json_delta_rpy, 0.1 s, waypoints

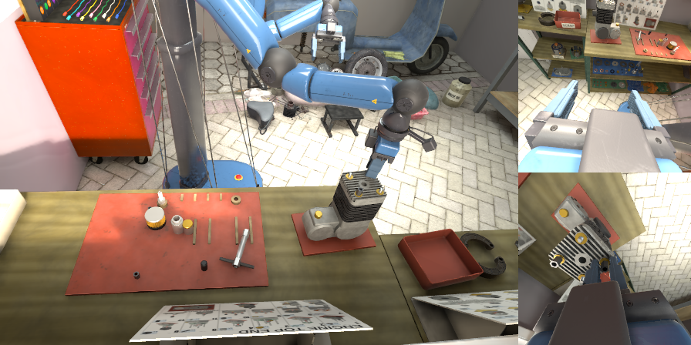R 683 -283 238, 0 0 -100, -12 99 0, 21. L 408 190 277, 33 -77 -54, -92 -39 0, 94. Base. Camera 612 -946 803, -24 65 -72, 90 43 8

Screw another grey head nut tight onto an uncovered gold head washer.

{"right": {"position": {"x": 0.0, "y": 0.2, "z": -0.4}, "rotation": {"roll": 0.1, "pitch": 0.0, "yaw": 0.2}, "grip": 0.25}, "left": {"position": {"x": 0.0, "y": 0.4, "z": 0.1}}, "base": {"forward": 0.2, "left": -0.2, "turn_left": 0.0}}
